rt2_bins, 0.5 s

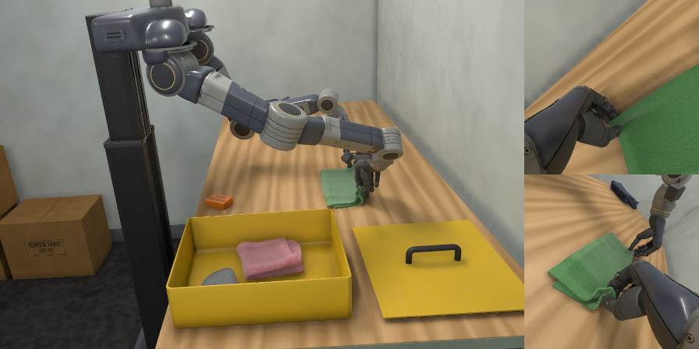R 566 -78 33, -2 12 -99, -17 98 13, 4, tips 17 40 123, 21 58 126, 4 60 125, -13 56 122, -28 57 109. L 574 156 28, -16 -1 -99, -99 -3 16, 10, tips 16 -35 124, 21 -60 125, 4 -60 125, -13 -60 121, -28 -61 110. Base. Camera 325 -1381 639, -4 93 -38, 100 1 -8

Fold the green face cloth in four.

0 131 122 128 121 127 128 186 128 118 129 128 136 129 128 135 128 128 134 128 128 136 128 132 129 129 128 122 128 188 128 131 128 128 123 128 128 124 128 128 123 128 128 121 128 128 128 128
